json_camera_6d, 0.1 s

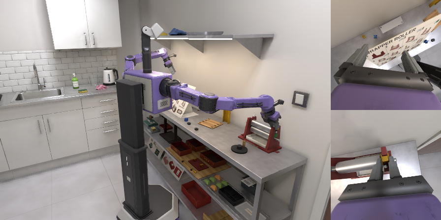R 658 97 1269, 52 68 51, 45 29 -84, 21. L 81 -368 2053, 49 84 22, -15 33 -93, 94. Base. Camera 691, -2 -94 -33
{"right": {"position": [0.658, 0.097, 1.269], "rotation": [0.720, -0.675, 0.159, 0.454, 0.285, -0.844], "gripper": 0.021}, "left": {"position": [0.081, -0.368, 2.053], "rotation": [0.856, -0.426, -0.294, -0.154, 0.332, -0.931], "gripper": 0.094}, "base": [0.000, 0.000, 0.000]}

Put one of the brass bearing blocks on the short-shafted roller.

{"right": {"position": [0.659, 0.103, 1.270], "rotation": [0.721, -0.674, 0.159, 0.451, 0.283, -0.847], "gripper": 0.000}, "left": {"position": [0.082, -0.369, 2.052], "rotation": [0.856, -0.425, -0.294, -0.154, 0.332, -0.931], "gripper": 0.094}, "base": [0.000, 0.000, 0.000]}
